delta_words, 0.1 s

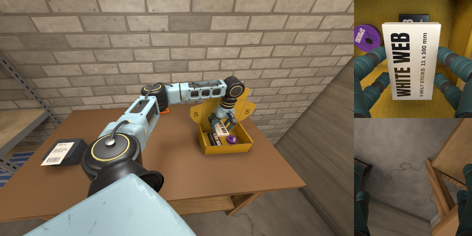R 329 416 -58, -1 100 0, -58 0 82, 112, tips 19 -66 131, 19 66 131, -19 66 131, -19 -66 131. L 217 432 428, 0 100 0, -100 0 -8, 52, tips 19 33 131, 19 -36 131, -19 -35 131, -19 33 131. Base. Head 55 41. Camera 1421, 0 66 76, 100 0 0

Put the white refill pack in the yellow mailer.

R right 0i500500500m500500500r500500500 L left 2 down 51 near 1 tipaway 0 close 14t500492498i500513498m500513498r500488498 B500500500 E500500
